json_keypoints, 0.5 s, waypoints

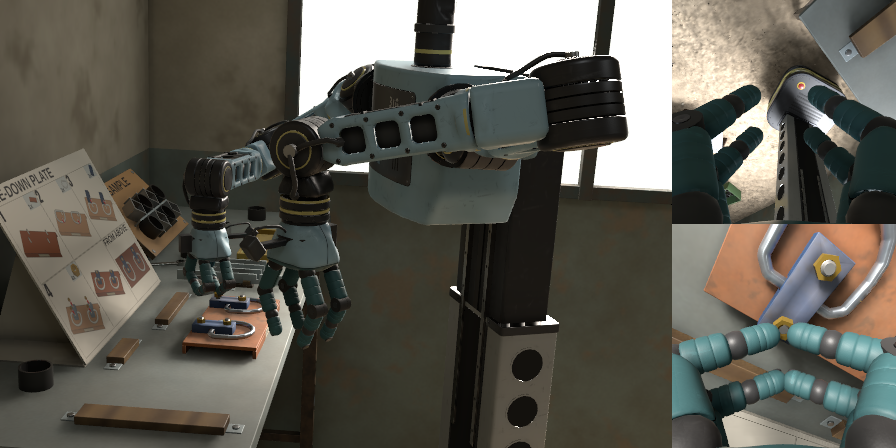R 380 -172 35, 0 1 -100, -22 98 1, 4, tips 19 -10 109, 19 10 109, -19 6 107, -19 -6 107. L 340 336 171, -1 1 -100, 47 -88 -1, 33, tips 19 25 131, 19 -25 131, -19 -25 131, -19 25 131. Base. Camera 591 1291 546, -28 -93 -24, -96 28 4
{"right": {"points": [380.6, -172.7, 155.0, 382.7, -183.4, 34.9, 377.6, -160.3, 35.1], "thumb": [18.6, -9.9, 109.1], "index": [18.6, 9.9, 109.2], "middle": [-18.6, 6.4, 107.1], "ring": [-18.6, -5.8, 107.5]}, "left": {"points": [341.1, 335.4, 290.6, 353.0, 313.0, 170.3, 328.0, 359.8, 170.9], "thumb": [18.8, 24.8, 131.1], "index": [18.6, -24.5, 131.4], "middle": [-18.6, -24.9, 130.9], "ring": [-18.6, 24.5, 131.2]}, "base": [0.0, 0.0, 0.000]}

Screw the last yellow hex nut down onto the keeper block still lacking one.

{"right": {"points": [369.6, -192.9, 154.6, 360.8, -196.8, 34.5, 378.9, -188.4, 34.6], "thumb": [18.6, -5.5, 106.0], "index": [18.6, 3.6, 105.0], "middle": [-18.6, 3.2, 104.9], "ring": [-18.6, -2.6, 105.0]}, "left": {"points": [340.9, 335.3, 290.7, 352.9, 312.8, 170.4, 327.8, 359.9, 170.9], "thumb": [18.8, 24.4, 131.1], "index": [18.6, -24.6, 131.3], "middle": [-18.6, -25.6, 130.8], "ring": [-18.6, 24.7, 130.7]}, "base": [0.0, 0.2, 0.000]}
